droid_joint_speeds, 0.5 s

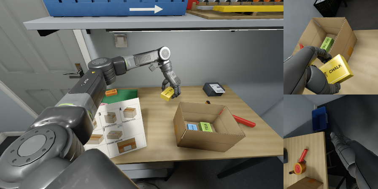R joints 31 61 14 75 79 -93 79, 481 -528 323, 42 82 -38, 42 -55 -72, 30, tips 55 104 74, 27 144 97, 4 153 102, -18 145 97, -40 122 85. L joints 87 39 -84 67 116 -80 -68, 533 205 232, 0 9 -100, 7 99 9, 51, tips 15 -15 124, 24 -81 126, 6 -82 125, -10 -42 56, -22 -42 51. Torso joints 376. Base. Head 37 42. Camera 60 48 654, 59 44 -68, 60 -80 0

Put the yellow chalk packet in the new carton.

[0.01, 0.00, 0.00, 0.01, 0.00, -0.01, 0.01, 0.69, 0.000, 0.000, 0.000, 0.000, 0.000, 0.000, 0.000, 0.000, 0.000, 0.000, 0.000, 0.000, 0.000, 0.000, 0.000, 0.16, -0.30, -0.17, 0.18, -0.19, 0.46, 0.99, 0.62, 0.000, 0.000, 0.000, 0.000, 0.000, 0.000, 0.000, 0.000, 0.000, 0.000, 0.000, 0.000, 0.000, 0.000, 0.000, -0.003, 0.000, 0.000, 0.000, 0.00, 0.00]
